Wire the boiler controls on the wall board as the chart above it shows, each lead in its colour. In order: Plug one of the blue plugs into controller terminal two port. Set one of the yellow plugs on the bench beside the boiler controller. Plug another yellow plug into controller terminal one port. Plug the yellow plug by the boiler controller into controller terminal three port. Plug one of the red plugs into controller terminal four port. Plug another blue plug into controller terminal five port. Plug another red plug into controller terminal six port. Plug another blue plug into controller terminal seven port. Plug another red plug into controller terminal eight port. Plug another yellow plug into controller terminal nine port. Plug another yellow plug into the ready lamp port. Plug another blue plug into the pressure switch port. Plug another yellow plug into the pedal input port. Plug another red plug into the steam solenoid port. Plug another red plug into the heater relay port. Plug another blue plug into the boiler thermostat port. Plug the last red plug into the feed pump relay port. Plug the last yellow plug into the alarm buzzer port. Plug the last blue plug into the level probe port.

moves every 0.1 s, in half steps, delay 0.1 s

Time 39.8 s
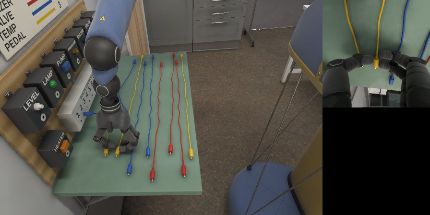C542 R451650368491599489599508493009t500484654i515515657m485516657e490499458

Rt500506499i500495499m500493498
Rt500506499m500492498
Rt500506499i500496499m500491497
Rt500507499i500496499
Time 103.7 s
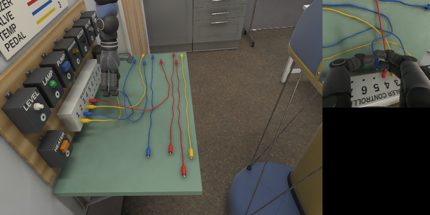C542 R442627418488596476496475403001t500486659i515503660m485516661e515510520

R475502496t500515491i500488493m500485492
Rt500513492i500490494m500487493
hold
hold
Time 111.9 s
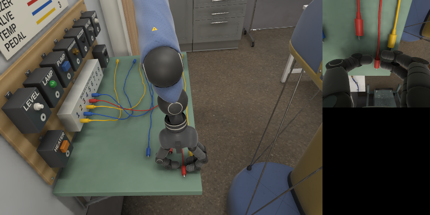C542 R507651345506599489600493498018t500480656i515521658m485521659e488518450

R502500499t500503500i500497500m500497500
Rt500505498i500496499m500495498
Rt500509497i500492498m500492497
Rt500508497i500493498m500492497
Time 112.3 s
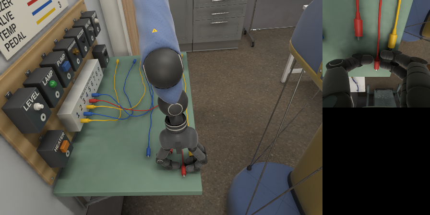C542 R507651345506599489600493498014t500482656i515518658m485518658e488518450

Rt500507497i500494498m500494498
Rt500504499i500497500m500496500
Rt500501500i500500501m500498501
Rt500502500i500500501m500497501
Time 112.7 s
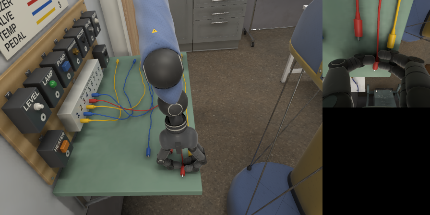C542 R507651345506599489600493498006t500486656i515513657m485515658e488519450

R501498497t500503499i500498500m500496499
R501496497t500505499i500497500m500495499
R501488497t500506498i500496499m500494498
R503476497t500503499i500498499m500496499
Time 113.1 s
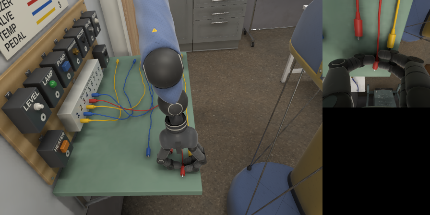C542 R507651345506599489600493498006t500486657i515513659m485515659e488518450

R504468499t500504499m500495499
R502470499i500498499
R502482499t500504498
R501492497i500497499
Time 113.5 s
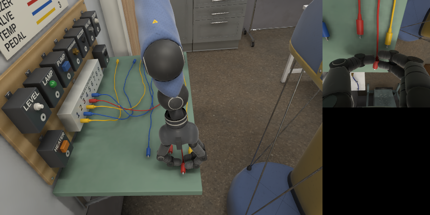C542 R507646345506599489600493498005t500486658i515513659m485515660e488515451

hold
hold
Rt500505498m500494498
hold
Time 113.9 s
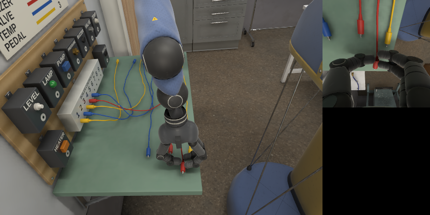C542 R507645345506599489600493498005t500486658i515512659m485515660e488514451

R502488499t500507496i500496498m500493497
R500468500i500495498m500492496
R492456513500508500500t500507496
R476452536499522498500
